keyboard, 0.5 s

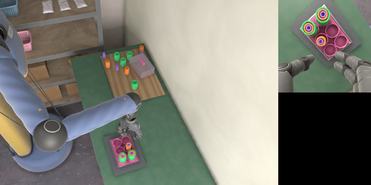R 18 1376 693, 0 100 1, -91 0 41, 52, tips 0 -38 176, 15 37 178, -15 37 178. Camera 2363, 4 81 59, 100 -5 0

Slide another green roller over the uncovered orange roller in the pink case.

> d7 r1 w116
